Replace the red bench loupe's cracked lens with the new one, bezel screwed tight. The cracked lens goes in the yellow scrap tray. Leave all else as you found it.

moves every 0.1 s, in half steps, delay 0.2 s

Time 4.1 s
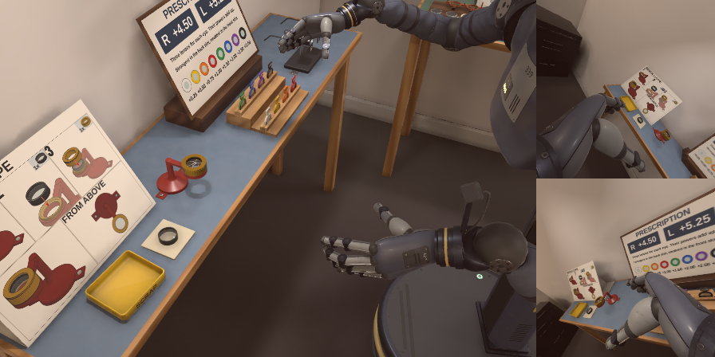C544 R525664532459540418410498544096t515488623i521606624m504606625r487607622l472604602e637680581 L539664385445532577579491560096t515512623i521394624m504394625r487393622l472396602e650695353

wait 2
Ri501500500r500489501l500498501
Ri502500500m501500500r500458494l502476507
Rm502500500r502436467l506446496
Rm502500500r503449447l507439468
Ri501500500r502476456l504462454
Rl502488463
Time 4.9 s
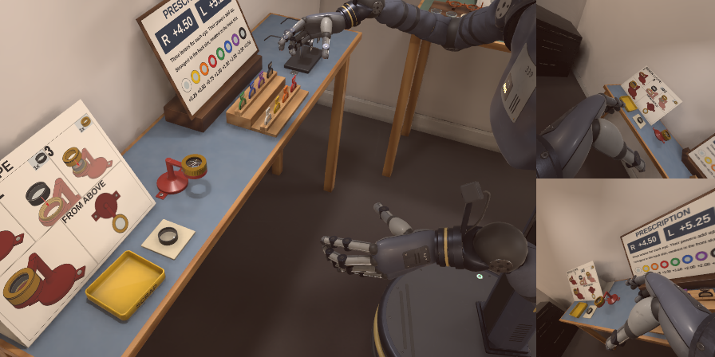C544 R525664532459540418410498544096t515488623i523605624m505606625r488550603l476563606e637680581 L539664385445532577579491560096t515512623i521394624m504394625r487393622l472396602e650695353

Rl500500483
Rr500501495l501500494
Rr500500498 Lm500502500
Rr500500498 Li498500500m500519499r500511501l500502501
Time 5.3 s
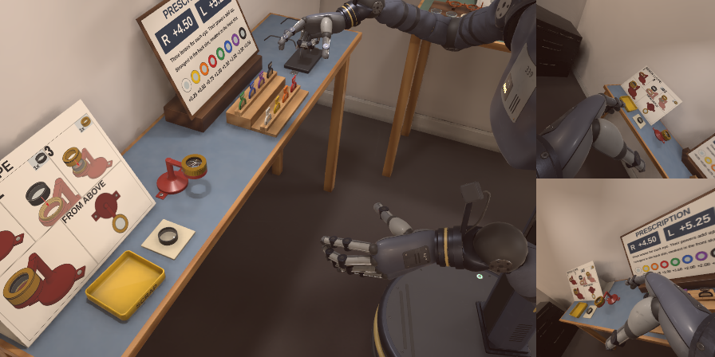C544 R525664532459540418410498544096t515488623i524605624m506606625r490539570l479539562e637680581 L539664385445532577579491560096t515512623i521394624m504394625r487393622l472396602e650695353

Rr500500499 Li496500500m500544485r500542494l502524507
Li495500500m502555462r502564467l506554496
Lm502542456r503552448l507561468
Li498500500m502518468r502524456l504538454
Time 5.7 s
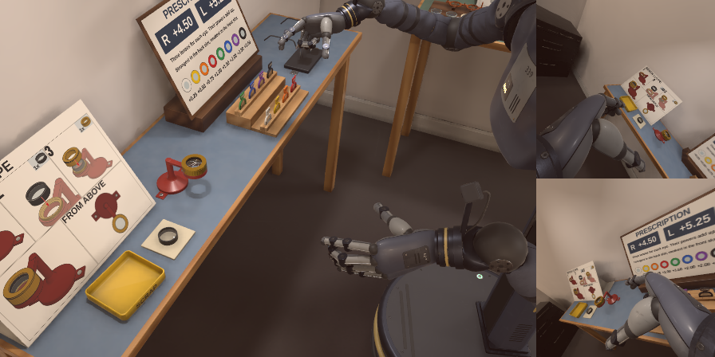C544 R525664532459540418410498544096t515488623i524605624m506606625r490540567l479539559e637680581 L539664385445532577579491560092t515512623i519394624m504416623r487409622l472402605e650695353

Ll502512463
Lm500501494r500500495l500500483
Lm500500496r500499495l501500494
Lr500499496 B504500502
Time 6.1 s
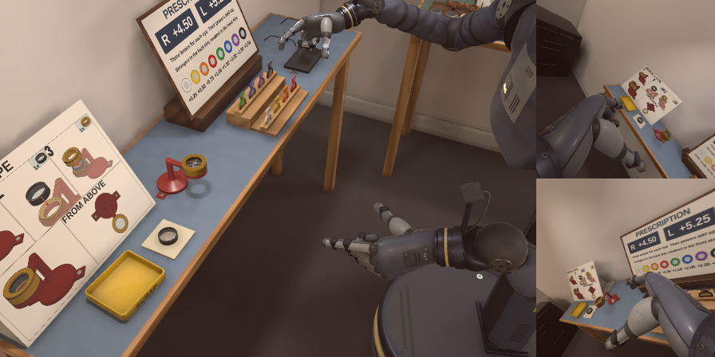C544 R525664532459540418410498544096t515488623i524605624m506606625r490540567l479539559e637680581 L539664385445532577579491560072t515512623i516395624m506456578r490460570l478461563e650695353

B514500508
B526500516
B538501523
L492504498 B549501529
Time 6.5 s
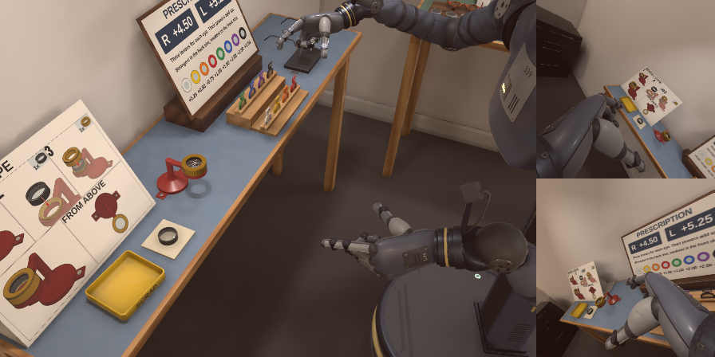C544 R523663531460540417410498543096t515488623i524605624m506606625r490540567l479539559e633680581 L538664384444532577579491561072t515512623i516395624m506456575r490460567l479461559e648695353

R493502497 B556502533
B560502536
B561502535
B559502533
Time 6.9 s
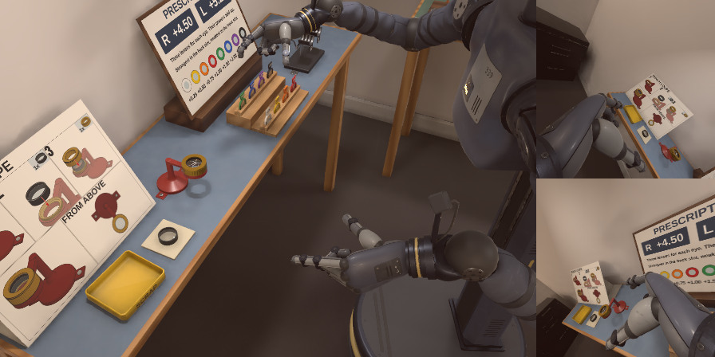C544 R495664520467540414406498535096t515488623i524605624m506606625r490540567l479539559e602680580 L523664376438532572573491567072t515512623i516395624m506456575r490460567l479461559e637695354

B554502532
B546501527
B535501519
B523501513
